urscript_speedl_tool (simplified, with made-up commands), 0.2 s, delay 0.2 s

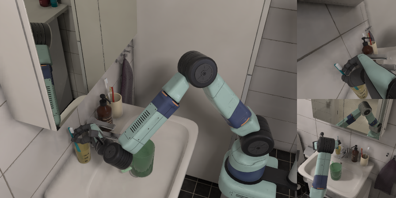R -272 878 832, -88 44 17, 13 -12 98, 5, tips 15 36 124, 24 57 125, 6 55 125, -10 43 56, -22 42 51. Camera 1015, 0 64 77, 100 0 0

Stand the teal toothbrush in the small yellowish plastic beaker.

speedl(in_tool([0.000, 0.000, 0.000, 0.00, 0.00, 0.00]), a=5)
rq_move(244)
set_thumb([0.000, -0.060, 0.015])
set_index([0.005, 0.026, 0.006])
set_middle([0.004, 0.040, 0.015])
set_ring([0.000, 0.000, 0.000])
set_little([0.000, 0.000, 0.000])
